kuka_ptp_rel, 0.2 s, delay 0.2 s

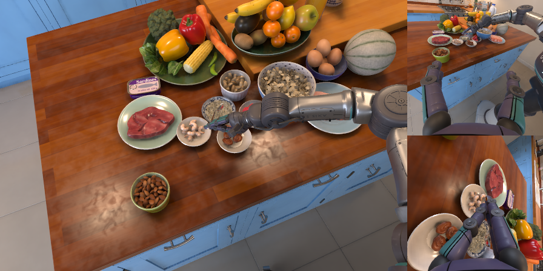R joints 109 75 56 93 95 22 -153, 444 -340 98, 76 22 -62, 65 -31 69, 0, tips 0 12 96, 8 18 104, -8 16 104. L joints 154 0 -22 118 -104 90 128, 308 108 244, 13 -95 -30, -99 -15 5, 83, tips 0 50 96, 8 -49 97, -8 -49 97. Torso joints 417. Camera 299 4 721, 23 -44 -87, -92 -39 -4

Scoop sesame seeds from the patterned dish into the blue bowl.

; hold
